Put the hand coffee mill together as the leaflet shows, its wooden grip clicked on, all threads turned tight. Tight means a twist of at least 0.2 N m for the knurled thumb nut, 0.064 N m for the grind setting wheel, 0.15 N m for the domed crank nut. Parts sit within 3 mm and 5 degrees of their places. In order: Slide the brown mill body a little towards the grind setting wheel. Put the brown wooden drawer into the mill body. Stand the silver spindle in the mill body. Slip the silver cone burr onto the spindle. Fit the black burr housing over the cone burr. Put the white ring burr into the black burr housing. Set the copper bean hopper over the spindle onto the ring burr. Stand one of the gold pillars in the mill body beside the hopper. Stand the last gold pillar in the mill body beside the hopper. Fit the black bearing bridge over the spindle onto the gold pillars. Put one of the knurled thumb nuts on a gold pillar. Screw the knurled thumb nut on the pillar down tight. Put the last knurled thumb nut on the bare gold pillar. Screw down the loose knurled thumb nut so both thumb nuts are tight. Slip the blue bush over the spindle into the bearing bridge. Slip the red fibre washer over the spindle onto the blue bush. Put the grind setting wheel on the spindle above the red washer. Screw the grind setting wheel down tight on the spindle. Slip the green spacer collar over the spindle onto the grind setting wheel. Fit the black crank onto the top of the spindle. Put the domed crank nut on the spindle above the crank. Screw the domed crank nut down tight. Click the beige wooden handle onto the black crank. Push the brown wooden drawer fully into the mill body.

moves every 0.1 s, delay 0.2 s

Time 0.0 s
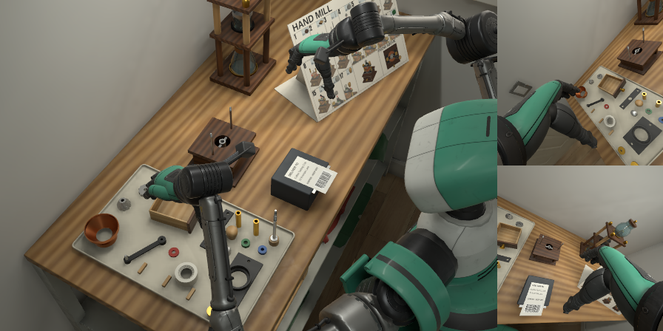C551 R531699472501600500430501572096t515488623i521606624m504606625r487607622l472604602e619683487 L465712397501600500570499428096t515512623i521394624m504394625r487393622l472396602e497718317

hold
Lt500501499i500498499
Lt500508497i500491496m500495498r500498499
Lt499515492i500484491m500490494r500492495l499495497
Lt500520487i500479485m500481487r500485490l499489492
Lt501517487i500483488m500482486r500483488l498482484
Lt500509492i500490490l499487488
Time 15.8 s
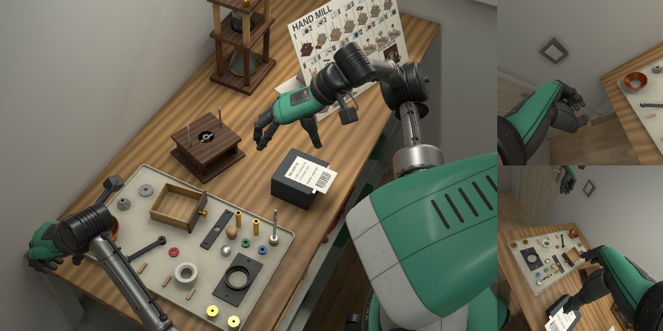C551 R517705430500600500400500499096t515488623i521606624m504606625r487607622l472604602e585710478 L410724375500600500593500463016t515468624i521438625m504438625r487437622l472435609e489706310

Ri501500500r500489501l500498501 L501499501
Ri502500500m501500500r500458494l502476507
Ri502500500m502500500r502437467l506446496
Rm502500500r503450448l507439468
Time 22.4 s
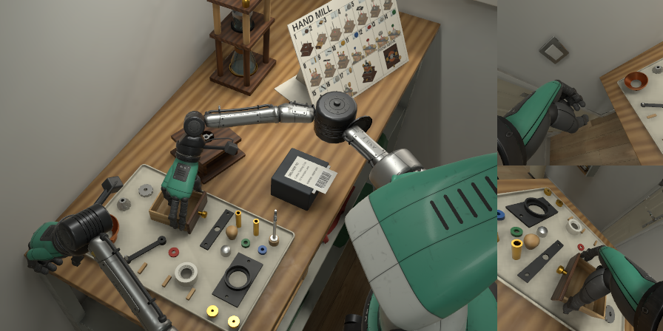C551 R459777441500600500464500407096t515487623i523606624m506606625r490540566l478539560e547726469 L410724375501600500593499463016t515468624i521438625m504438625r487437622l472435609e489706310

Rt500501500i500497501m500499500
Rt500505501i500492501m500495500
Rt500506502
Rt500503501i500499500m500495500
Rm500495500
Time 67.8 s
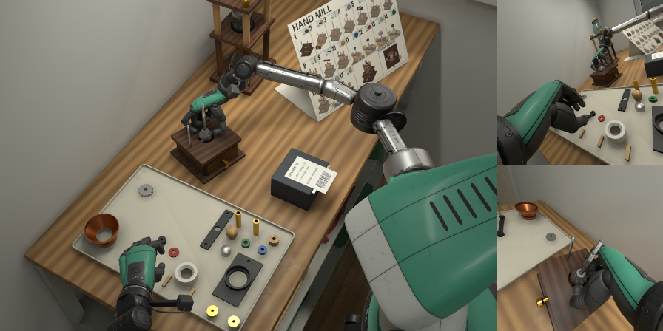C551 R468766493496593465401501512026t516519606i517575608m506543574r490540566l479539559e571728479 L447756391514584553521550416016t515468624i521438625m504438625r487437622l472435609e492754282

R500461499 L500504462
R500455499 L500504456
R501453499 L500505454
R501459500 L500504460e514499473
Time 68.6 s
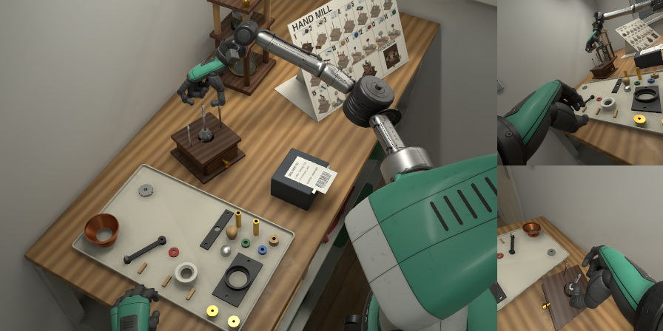C551 R468739493496594465401501512026t516519606i517575608m506543574r490540566l479539559e566721477 L447759364514583553521550416016t515468624i521438625m504438625r487437622l472435609e501755263

hold
hold
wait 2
Rt501498505i499504506
Rt503490514i498514515
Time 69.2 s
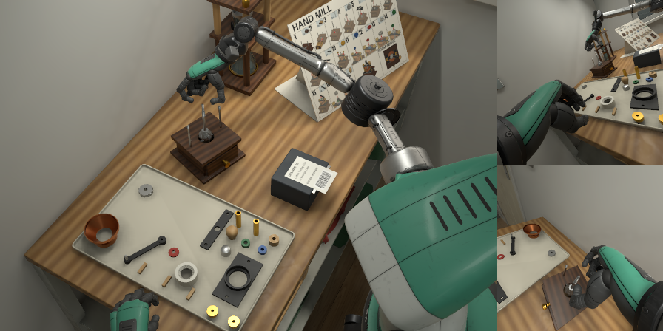C551 R467739493496594465401501511026t516519606i516575608m506543574r490540566l479539559e565720477 L447759364514584553521550416016t515468624i521438625m504438625r487437622l472435609e501755263

Rt501479517i498524516
Rt500474511i500521509
Rt500480503
Rt498490499i501506499
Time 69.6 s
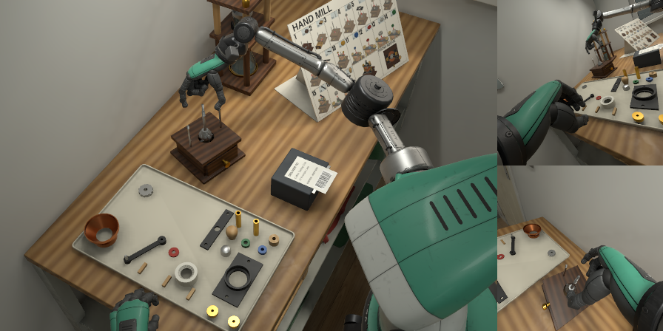C551 R467739493496594465401501511063t517495624i515601625m506543574r490540566l479539559e565720477 L447759364514584553521550416016t515468624i521438625m504438625r487437622l472435609e501755263

Rt497496499
hold
Rt499499500
R501498499t500507502i500493502
R501491496t500509502i500491502
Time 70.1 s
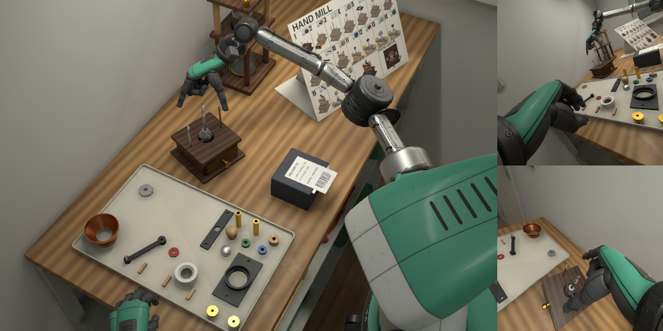C551 R468739493496594465401501511072t515488623i515605624m506543574r490540566l479539559e565720477 L447759364514584553521550416016t515468624i521438625m504438625r487437622l472435609e501755263

R503483490t500506501i500492501
R506489474501498500500t501504500i500495500e513497503
R510501457501495500500e521502506
R513513447501493500500t500501500e525505507
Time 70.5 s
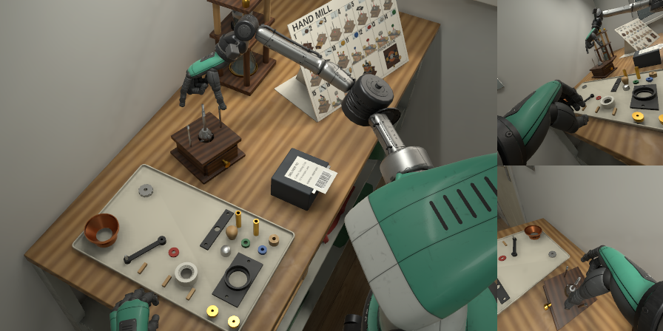C551 R468735490496594465401500511060t515495624i515596626m506543574r490540566l479539559e567719478 L447759364514584553521550416016t515468624i521438625m504438625r487437622l472435609e501755263

R514520446501494500500
R513521447501494500500t500501499
R513521447500494500500t500501500i500497500
R513521446500494500500t500509501i500490501m500500498r500500499l500500499
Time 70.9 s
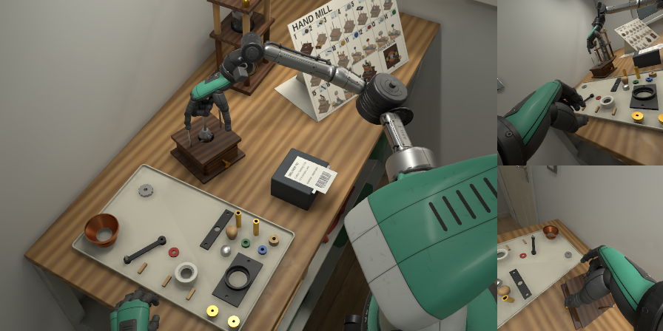C551 R473741469499594467400500503057t515497625i515594625m506543574r490540566l479539559e577722480 L447759364514584553521550416016t515468624i521438625m504438625r487437622l472435609e500756263

R513522446501494500500t500501500i500501500m500500501r500500501l500499500
R512521446501494500500m500500501
R512521447500494500500r500500501l500500501
R513521447500494500500
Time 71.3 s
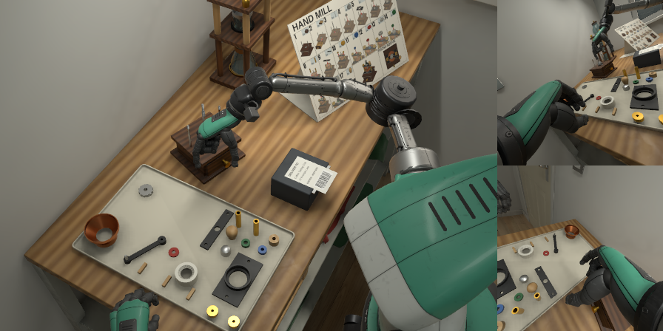C551 R478749447502595468400500495051t515501625i515591626m506543574r490540566l479539559e581725480 L447759364514584553521550416016t515468624i521438625m504438625r487437622l472435609e501756263

R513522446501494500500
R513521446501495500500e491499499
R513521446501495500500e486499498
R513520447501494501500e484499498
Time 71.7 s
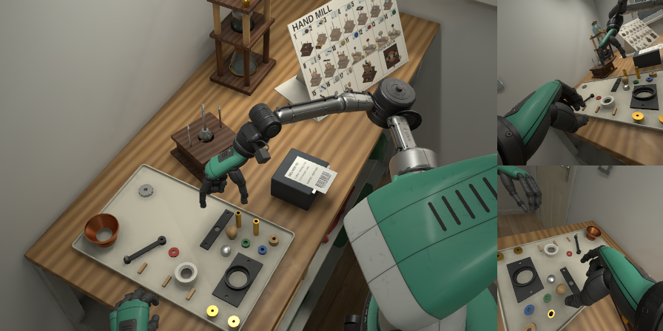C551 R484760422505595470401501486055t515499625i515594625m506543574r490540566l479539560e579726480 L447759364514584553521550416016t515468624i521438625m504438625r487437622l472435609e501755263

R512522448500494500500
R510518456500495500500
R508516465500496500500
R506512479
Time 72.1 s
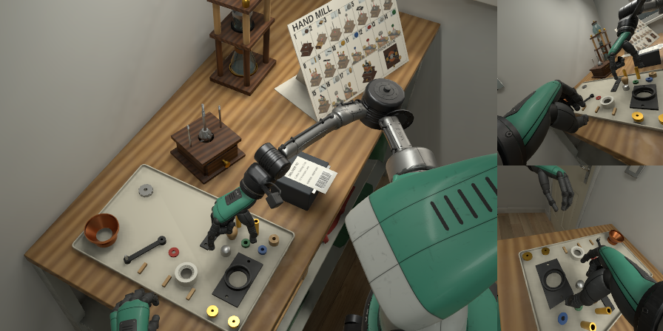C551 R488767403507595471402501479055t515499625i515595625m506543574r490540566l479539560e571726479 L447759364514584553521550416016t515468624i521438625m504438625r487437622l472435609e501755263

R503509489
R501505496
hold
hold
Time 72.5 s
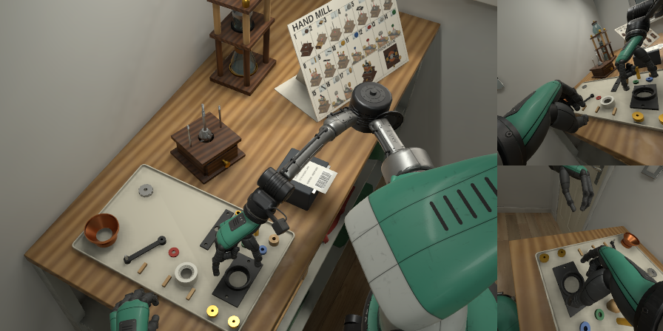C551 R490772396507596472403500476055t515499625i515595625m506543574r490540566l479539560e567727478 L447759364514584553521550416016t515468624i521438625m504438625r487437622l472435609e501755263

hold
hold
hold
R500499501
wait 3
R500507501
R500515502
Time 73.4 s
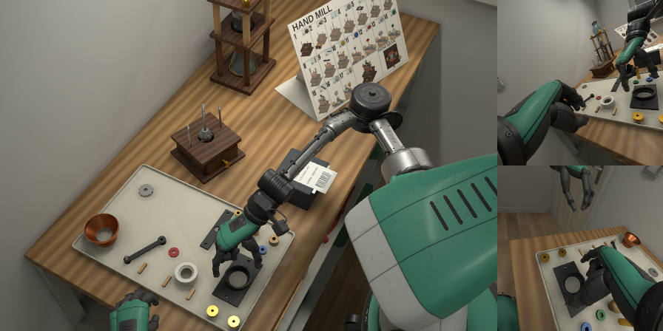C551 R490772396507596472403500477055t515499625i515595625m506543574r490540566l479539560e568727478 L447759364514584553521550416016t515468624i521438625m504438625r487437622l472435609e501755263

R500522502
R500523501
R500517500
R500508500
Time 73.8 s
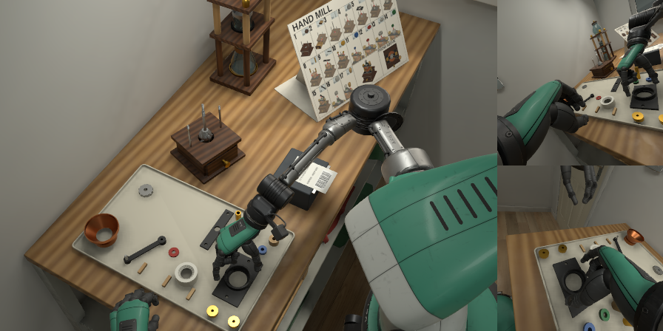C551 R490779396507596471403501477055t515499625i515595625m506543574r490540566l479539560e568730478 L447759364514584553521550416016t515468624i521438625m504438625r487437622l472435609e501755263

hold
R501500500
Rt500502500i500498500
Rt500504500i500495500
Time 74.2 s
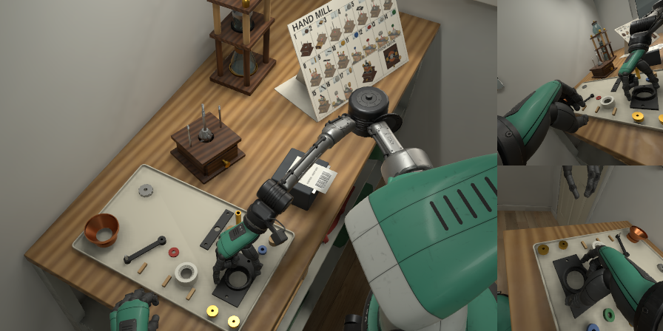C551 R490782396507596471403500477055t515499625i515595625m506543574r490540566l479539560e568730478 L447759364514584553521550416016t515468624i521438625m504438625r487437622l472435609e501755263

hold
Rt500504500i500495500
Rt500504500i500495500
Ri500495500
Rt500503500i500495500
Rt500503500i500495500
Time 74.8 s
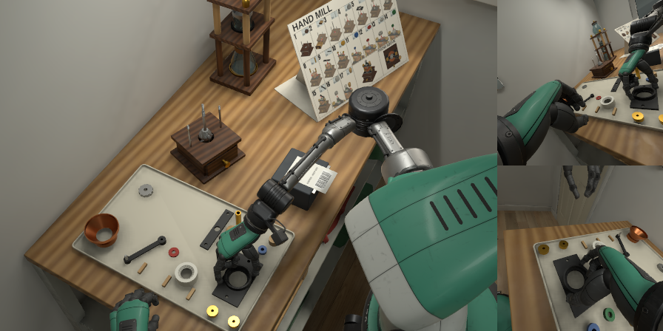C551 R490782396507596471403500477043t515506625i515585625m506543574r490540566l479539560e568730478 L447759364514584553521550416016t515468624i521438625m504438625r487437622l472435609e501755263

Rt500503500i500495500
Rt500503500i500501500
Rt500506500i500493500m500500499r500500499l500500499
Rt500515499i501485498m500500497r500500497l500500497
Rt501521498i502477497l501500497
Rt501521498m500500497r500500497
Rt501523497i502477496m500500497r500500497l501501497
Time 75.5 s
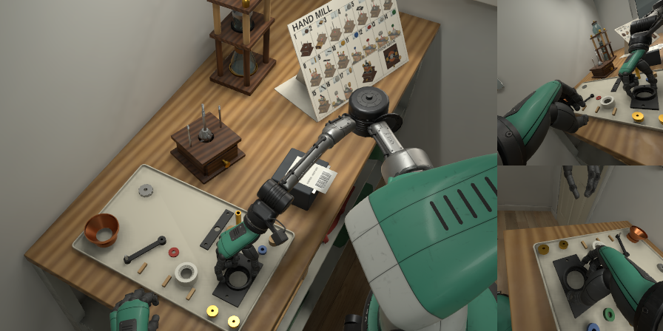C551 R490782396507596471403500477039t515509625i515582625m506544572r490540564l479539557e568730478 L447759364514584553521550416016t515468624i521438625m504438625r487437622l472435609e501755263

Rm500500497r500500497
Rm500500497r500500497l500500498
R500498500m500500497r500500497l500500498
R500490501
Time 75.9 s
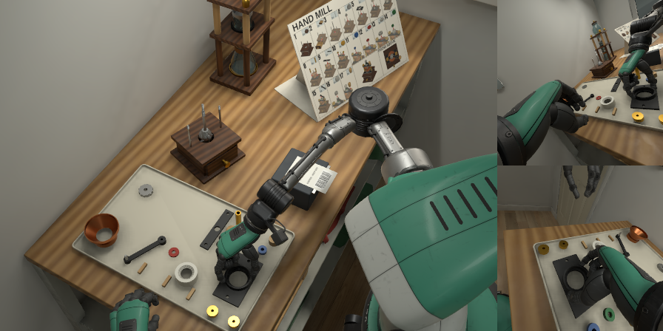C551 R490782396507596472403501477039t515509624i515581625m506544568r490540561l479540555e568730478 L447759364514584553521550416016t515468624i521438625m504438625r487437622l472435609e501755263

R499479505m500500497r500501498l500501498
R496467516500501501500
R493460529500503501500
R491463541500504500500m500501498r499501498l500501499
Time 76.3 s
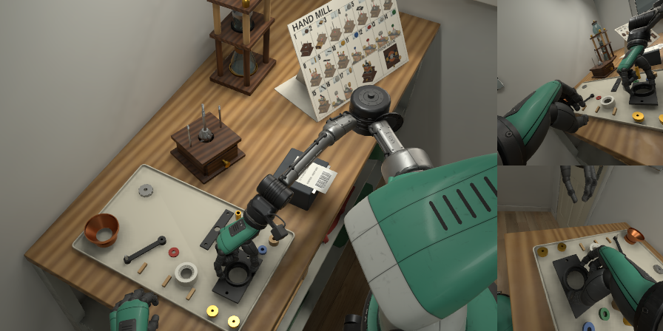C551 R489775399507596472403500477039t515509624i515581625m506544565r490540558l479541552e570729479 L447759364514584553521550416016t515468624i521438625m504438625r487437622l472435609e501755263

R490469547500504500500e520491503
R489473549500505500500e517494502
R488473549500505500500r500502499e515495502
R489473549500505499500
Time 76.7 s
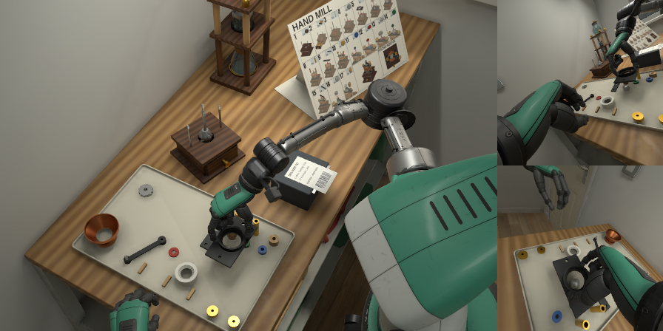C551 R485762417505596471401500483039t515509624i515581625m506545563r490541556l478542551e578725480 L447759364514584553521550416016t515468624i521438625m504438625r487437622l472435609e501755263

R489473549501505500500
R489474549501505500500
R489473549500505500500
R489473549500505500500
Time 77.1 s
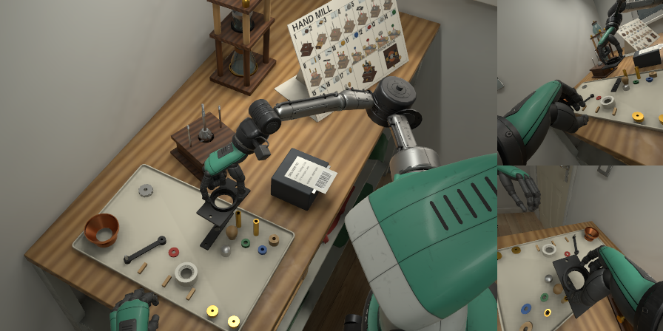C551 R480750440503596471400500491039t515509624i515581625m506545563r490543556l478542551e581724480 L447759364514584553521550416016t515468624i521438625m504438625r487437622l472435609e501755263

R489473549500505500500
R489474548500505500500
R489474548501505500500
R489474548501505500500e485490497
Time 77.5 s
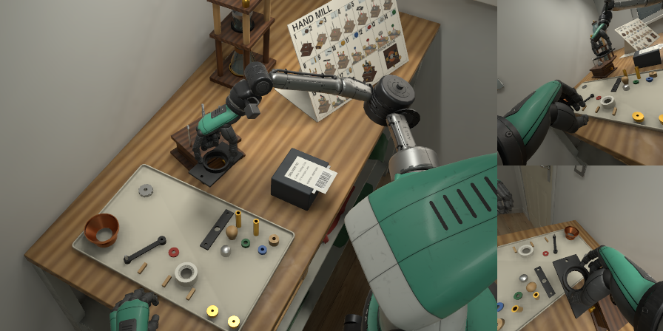C551 R476741458501595470400500497039t515509624i515581625m506545563r490543556l478542551e578723480 L447759364514584553521550416016t515468624i521438625m504438625r487437622l472435609e501755263

R489473548501505500500e482487496
R489473548500505500500e479486494
R489476547500505500500
R489487543501504500500
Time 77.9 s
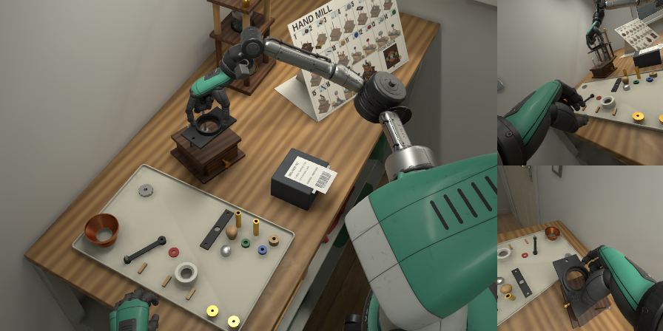C551 R471730480499595470400500504039t515509624i515581625m506545563r490543556l478542551e571718478 L447759364514584553521550416016t515468624i521438625m504438625r487437622l472435609e501755263

R491501537501504500500
R495518524
R498527510
R500528502
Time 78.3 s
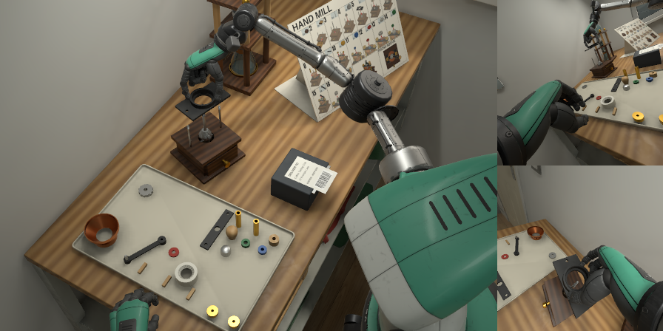C551 R468732494498596471400500509039t515509624i515581625m506545563r490543556l478542551e563716476 L447759364514584553521550416016t515468624i521438625m504438625r487437622l472435609e501755263

R501521500
R501514499
R500508499
R500502499
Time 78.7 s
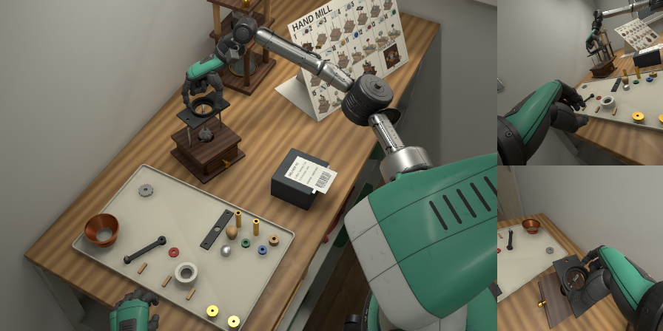C551 R468741494498596471400500509039t515509624i515581625m506545563r490543556l478542551e566721477 L447759364514584553521550416016t515468624i521438625m504438625r487437622l472435609e501755263

hold
hold
hold
hold
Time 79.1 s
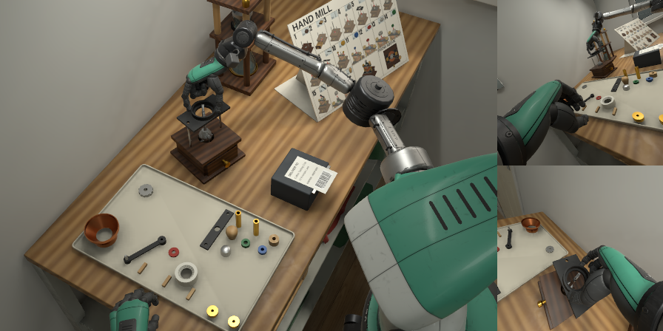C551 R468742494498596471400500509039t515509624i515581625m506545563r490543556l478542551e566721477 L447759364514584553521550416016t515468624i521438625m504438625r487437622l472435609e501755263

R501498499
hold
R501498499
hold
hold
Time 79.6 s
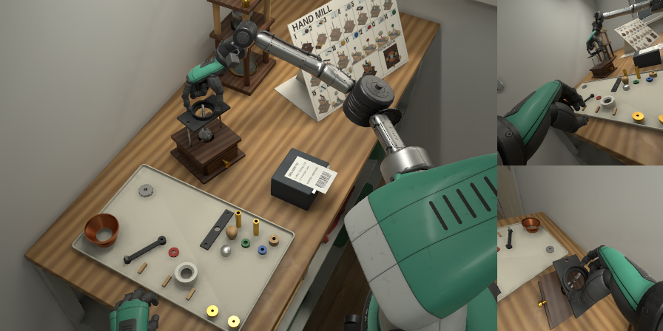C551 R468742493498596471400500509039t515509624i515581625m506545563r490543556l478542551e566721477 L447759364514584553521550416016t515468624i521438625m504438625r487437622l472435609e501755263

R501499499500501500500
R500501499500502500500t503523497
R500502499500503500500
R500503500
R501503500
R501504500
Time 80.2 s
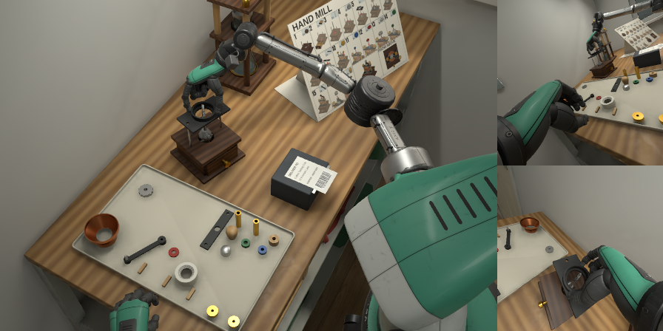C551 R467743493497596471401500512039t516509624i515581625m506545563r490543556l478542551e568722478 L447759364514584553521550416016t515468624i521438625m504438625r487437622l472435609e501755263

hold
R500500499
hold
hold
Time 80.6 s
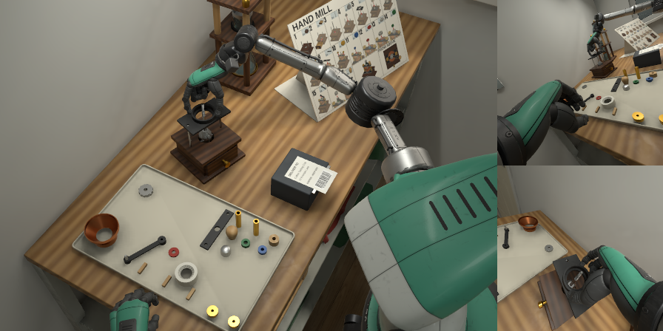C551 R468744493497596471401500512039t516509624i515581625m506545563r490543556l478542551e568722478 L447759364514584553521550416016t515468624i521438625m504438625r487437622l472435609e501755263

hold
R501502500
R501508500
R501514500
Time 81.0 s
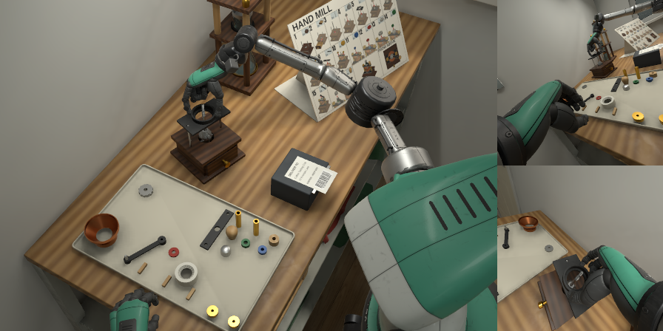C551 R467745493497596471401500512039t516509624i515581625m506545563r490543556l478542551e568722478 L447759364514584553521550416016t515468624i521438625m504438625r487437622l472435609e501755263

R500518500
R501520500e507503501
R501520500
R501519500500500501500
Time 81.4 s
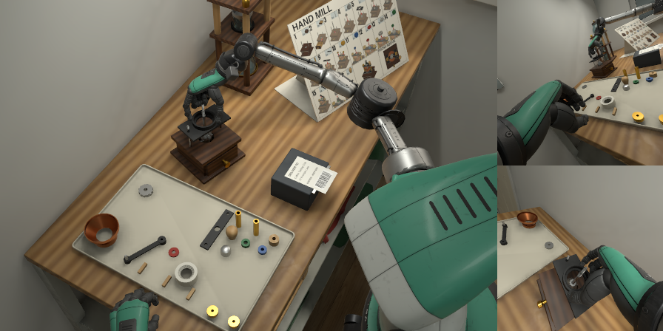C551 R468754493497596471401500512039t516509624i515581625m506545563r490543556l478542551e570724479 L447759364514584553521550416016t515468624i521438625m504438625r487437622l472435609e501755263

R500520500
R500516500
R500511499
R501505499
